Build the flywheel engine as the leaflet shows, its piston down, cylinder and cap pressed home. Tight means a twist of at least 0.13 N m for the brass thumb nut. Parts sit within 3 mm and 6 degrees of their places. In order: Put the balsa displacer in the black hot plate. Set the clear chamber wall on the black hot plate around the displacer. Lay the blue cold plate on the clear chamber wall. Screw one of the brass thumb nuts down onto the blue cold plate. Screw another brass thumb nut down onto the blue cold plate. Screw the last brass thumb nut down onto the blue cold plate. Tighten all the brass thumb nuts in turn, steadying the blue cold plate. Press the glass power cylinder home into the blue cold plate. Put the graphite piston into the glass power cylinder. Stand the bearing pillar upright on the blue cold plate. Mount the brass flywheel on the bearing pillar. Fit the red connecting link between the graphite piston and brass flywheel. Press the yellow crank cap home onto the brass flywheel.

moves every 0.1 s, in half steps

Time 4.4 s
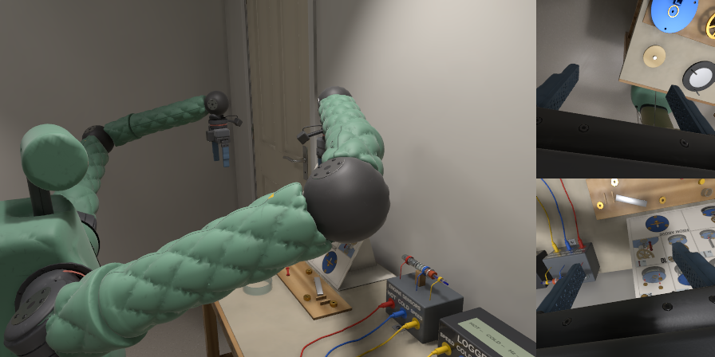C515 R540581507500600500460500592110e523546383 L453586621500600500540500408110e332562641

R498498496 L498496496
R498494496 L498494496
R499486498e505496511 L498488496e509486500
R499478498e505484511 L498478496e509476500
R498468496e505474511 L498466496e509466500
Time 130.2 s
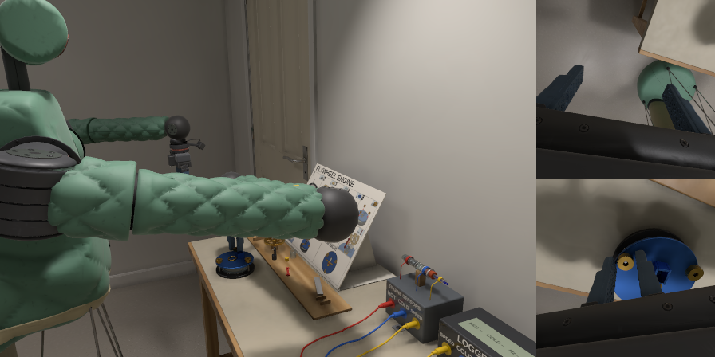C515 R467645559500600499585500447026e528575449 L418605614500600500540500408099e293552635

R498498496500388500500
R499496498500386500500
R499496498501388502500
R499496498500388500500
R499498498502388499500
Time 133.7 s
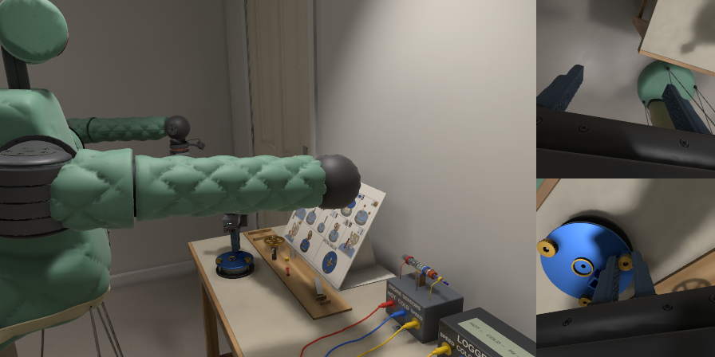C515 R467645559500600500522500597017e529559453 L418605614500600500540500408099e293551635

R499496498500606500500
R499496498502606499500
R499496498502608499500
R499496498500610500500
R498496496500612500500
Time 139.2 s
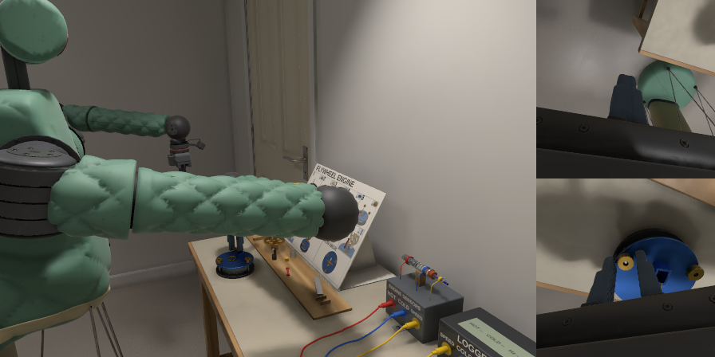C515 R467645559500600499578500438026e528575449 L418605614500600500540500408000e294536636

Le512486503
hold
Le506490504
hold
Le511490504
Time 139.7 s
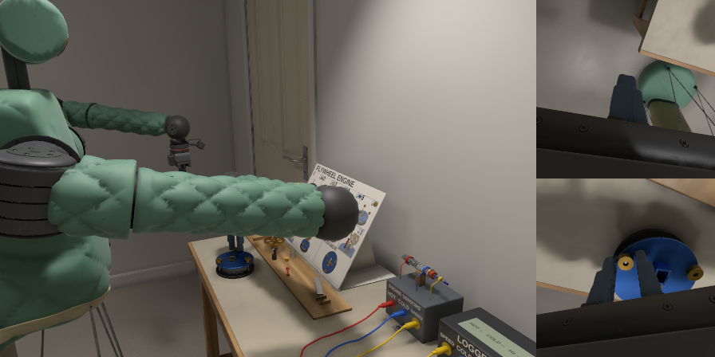C515 R467645559500600499578500438026e528575449 L418605614500600500540500408000e294532635

Le511488504
Le511488504
Le511490504
Le512486503
hold
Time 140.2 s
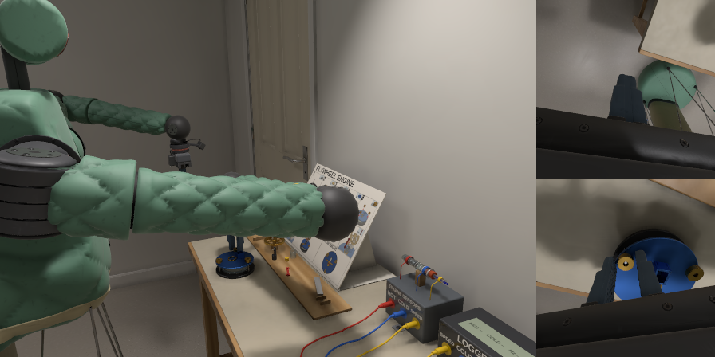C515 R467645559500600499578500438026e528575449 L418605614500600500540500409000e295526635

Le512490503
Le512482503
Le512482503
Le514484502
Le514482502
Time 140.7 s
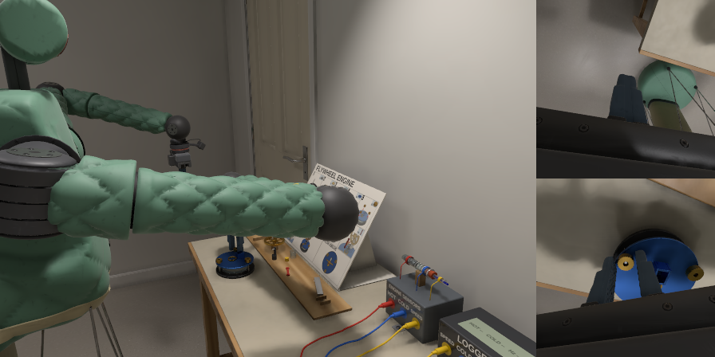C515 R467645559500600499578500438026e528575449 L418605614500600500540500408000e297519635

Le514480502
Le512476501
Le518476500
Le518472500
Le520468500
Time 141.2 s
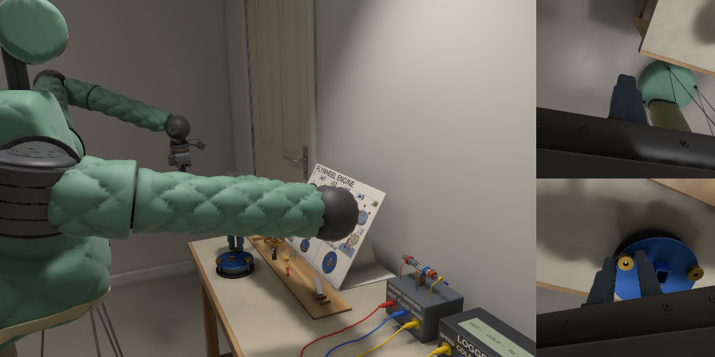C515 R467645559500600499578500438026e528575449 L418605614500600500540500408000e300509633

Le522466499
Le523466498
Le524462495
Le526460494
Le529460495
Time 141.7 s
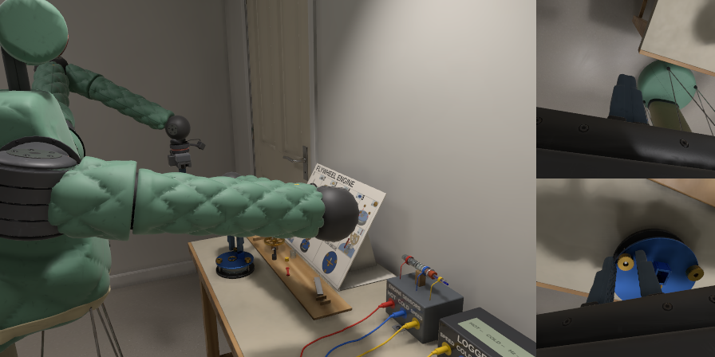C515 R467645559500600499578500438026e528575449 L418605614500600500540500408000e305495630

Le532456494
Le534456493
Le536456492
R499496498500470500500 L507506481493494494500e524490504
R499498498500426500500 L518522454480486485500e499544522
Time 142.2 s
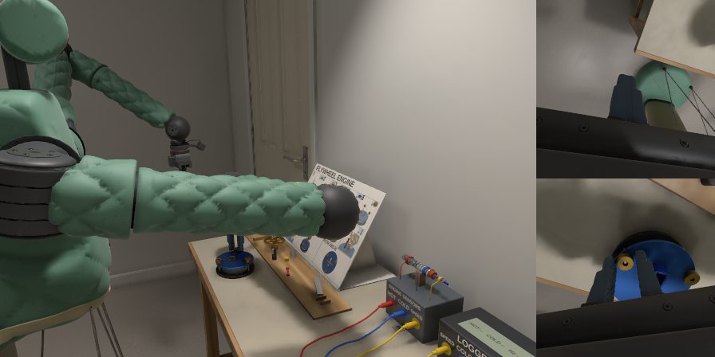C515 R467645559500600499588500452026e528574450 L419607611503600496543495410000e312482627

R499498498500398500500 L528536434467480478500e483582534
R497496499502390499500 L535542419460476472500
R499496498500392500500 L540544411459474469500
R501494497500388500500 L544546406456472468500
R500496496501390502500 L543544409457472469500
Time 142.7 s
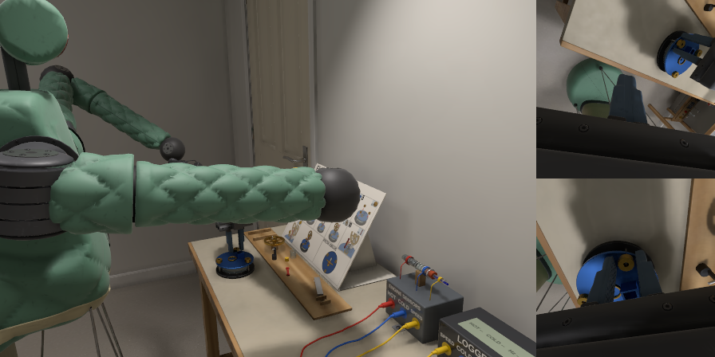C515 R467645559501600500586500551026e529566452 L430619589534587465555451432000e306505634

R500498496500392500500 L544542411457472469500
R499498498500390500500 L543542409456472468500
R497498499500388500500 L541544410456472468500
R499496498500400500500 L537538423460474472500
R499496498500432500500 L525524446474482481500
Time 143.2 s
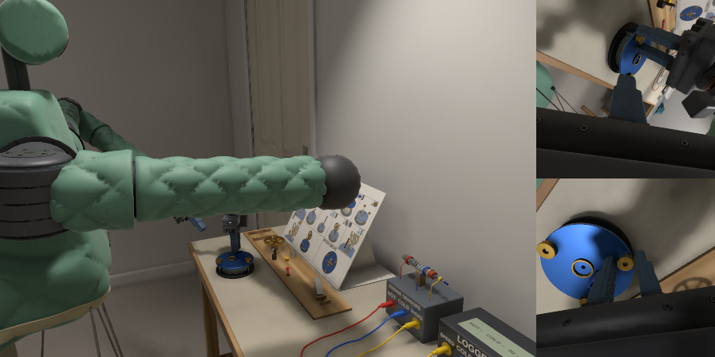C515 R467645559501600500508500600026e529559453 L441630568565557449549418471000e306534641

R498496496500466500500 L513510472489492490500
R500496496500484500500 L508504483495496494500
R500498496500488500500 L506504484496496495500
R499498498500486500500 L506502484494496496500
R499498498500486500500 L506502484495498498500
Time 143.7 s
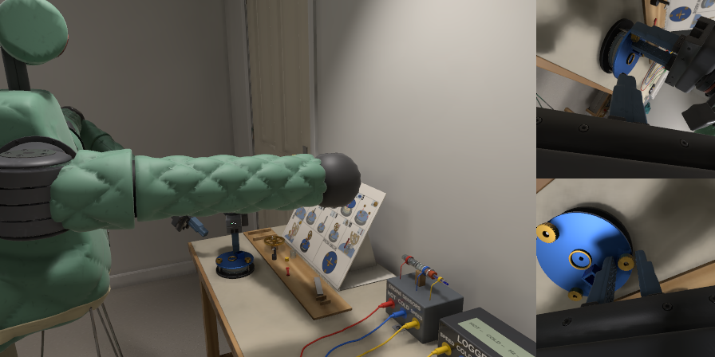C515 R467645559501600500491500600026e529558453 L443632565570550448546414478000e306542641

R499496498500486500500 L507502486496498495500
R499496498500488500500 L507502486496496495500
R499496498502488499500 L507502486496496495500
R498498496502486499500 L506502484494496496500
R498498496500486500500 L506500484
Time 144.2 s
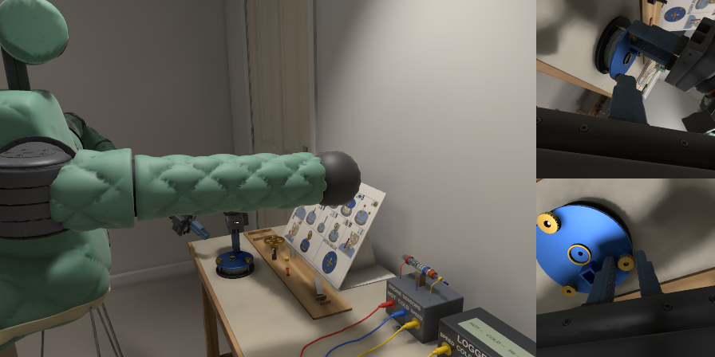C515 R467645559501600501478500598026e529558453 L445634562573545448543411484000e306548641

R499498498500486500500 L507502486496498497500
R499496498500486500500 L507504486496496495500
R499496498500488500500e498496510 L506504484494496496500e504528500
R499496498500488500500 L506502484494498496500
R499496498500486500500 L505502487495498494500
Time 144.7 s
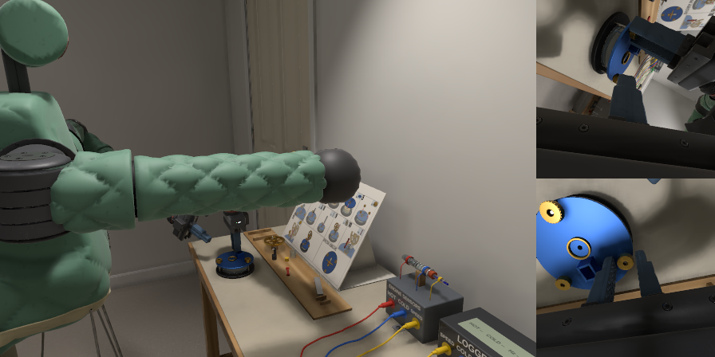C515 R467645559501600500466500594026e529556454 L446635559575541449541410489000e307554641

R498498496500478500500 L506504489493496494500
R499494498500458500500e494480511 L515504484492496493500e485570483
R499496498500440500500 L521508475489496492500e488592479
R499494498500436500500 L526524470489494492500e489614476
R496504497500438500500e496506506 L525528473493494494500e505594482
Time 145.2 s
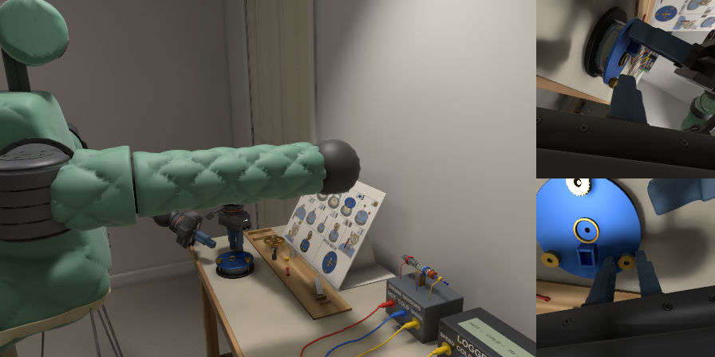C515 R468644559500600500427500569026e529552455 L451638554580533449537407497000e306570639

R497500499500442500500 L522508481
R500500496500444500500 L521508483
R501494497502446499500 L519504484
R499496498500432500500 L512502488
R496496497500408500500
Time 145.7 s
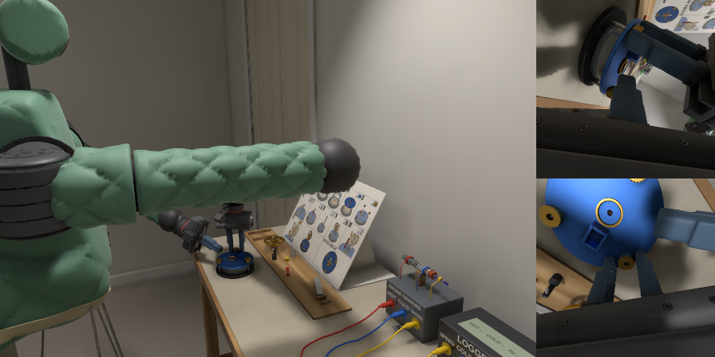C515 R468645559500600500401500515026e529551455 L456640551580533450537407497000e312576640

R496496497500420500500
R498496496500458500500
R499498498
hold
hold
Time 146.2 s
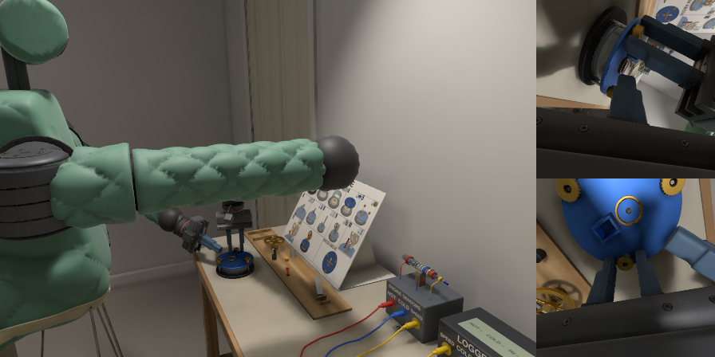C515 R467645559500600500401500486026e529550455 L456640551580533450537407497000e312576640

R501496497500502500474 L499508498
L499516498499500498500
L499516498
L498512501500500500500
hold
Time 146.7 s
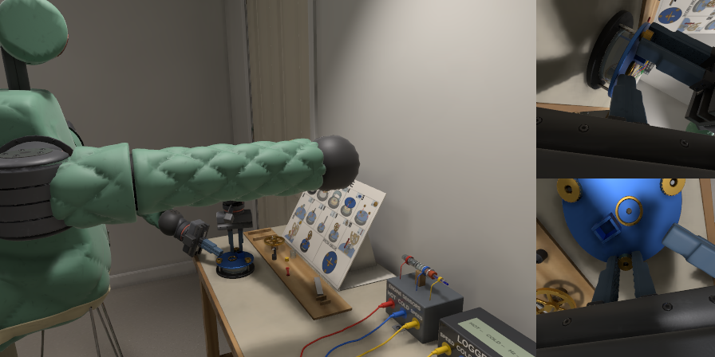C515 R468645559500600500401500487017e529550455 L456643551580532449536407498000e311580638

L499504498
hold
hold
R497498499500518500500
R497498499500542500500
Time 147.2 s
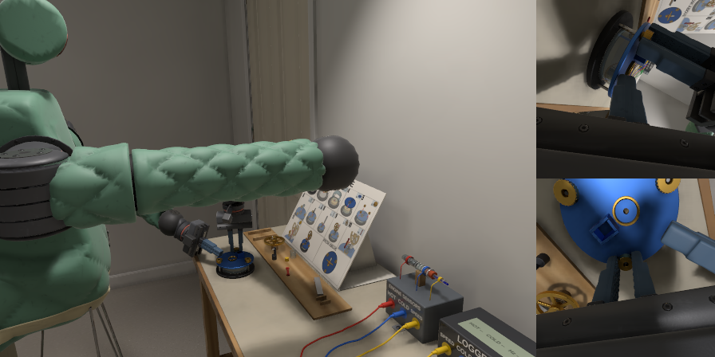C515 R468645559500600500400500497017e529550455 L456643551580532449536407498000e311581638

R497498499502574499500
R497498499502598499500
R499498498501610502500e498520501
R499498498501612502500
R499498498500610500500
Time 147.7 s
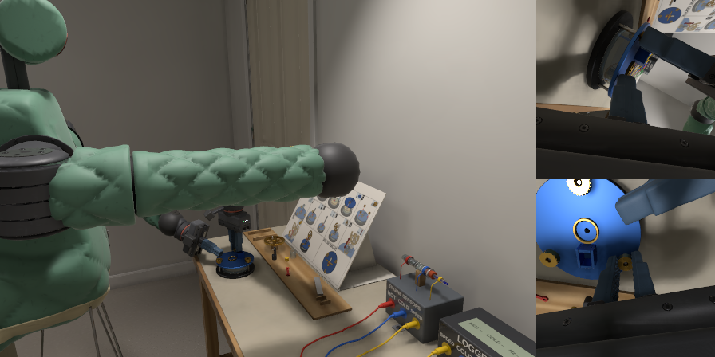C515 R468645559500600500439500579017e529554454 L456643551580532449535407498000e311581638

R499498498502612499500
R499498498502608499500
R498498496500612500500
R498498496500610500500
R498498496500612500500
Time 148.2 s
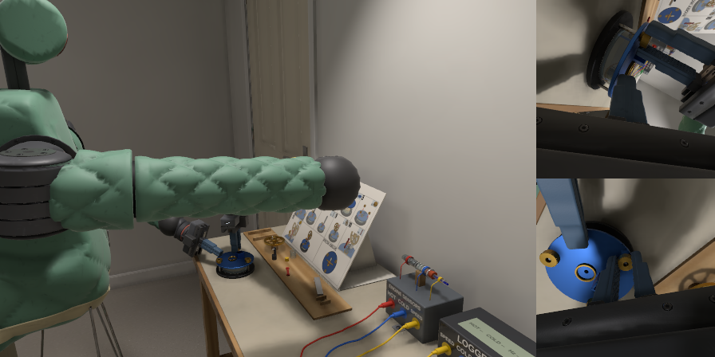C515 R468645559501600500537500593017e529560453 L456643551580531449535407498000e311581638

R498498496502612499500
R498498496502610499500
R498498496501612502500e496528500
R498498496501614502500
R498498496500614500500
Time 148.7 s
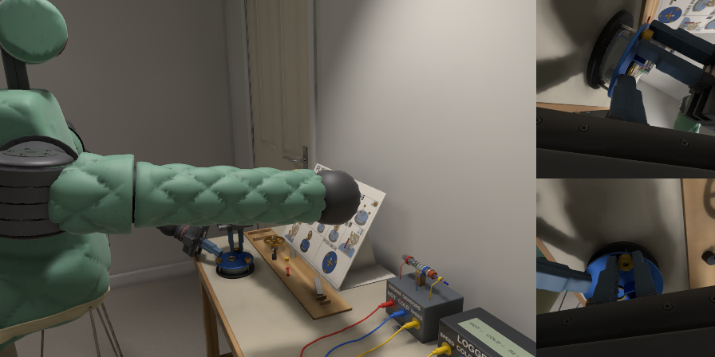C515 R468645559500600500599500515018e529567451 L456643551580532449536407498000e311581638

R496498497500614500500
R496498497500612500500
R496498497500612500500
R496498497500612500500
R496498497501610502500
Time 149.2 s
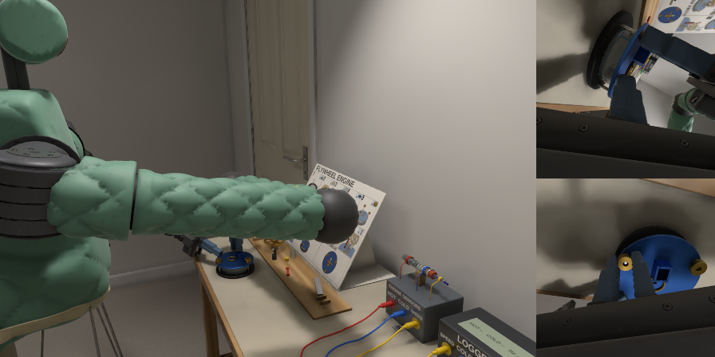C515 R468645559500600499562499422017e527576449 L456643551580532449536407498000e311581638

R495498498501612502500
R495498498500610500500
R497498499500610500500
R499498498501614502500e488542497
R499498498500608500500
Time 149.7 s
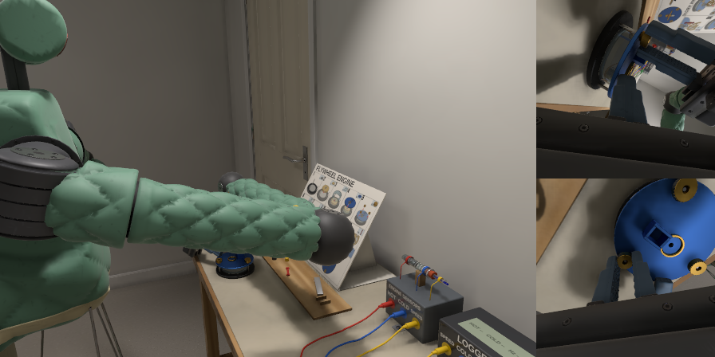C515 R467645559499600500465500406017e525587447 L456643551580531449535407498000e311581638

R499498498500576500500
R499498498500532500500
hold
hold
R498498496500500500510
R498498496500500500509
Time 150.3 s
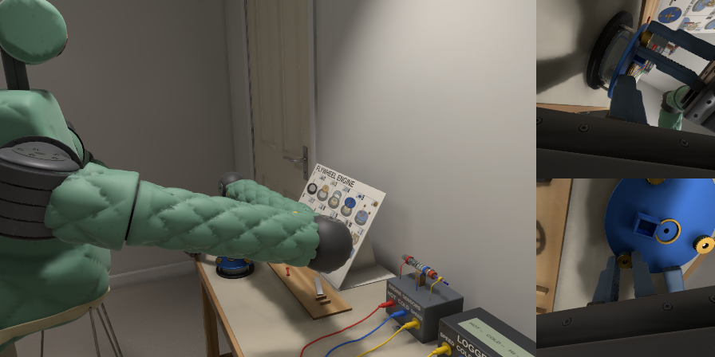C515 R467645559500600500444500417017e524590446 L456643551580532449535407498000e311581638

hold
hold
hold
R499498498
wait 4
R499496498500482500500
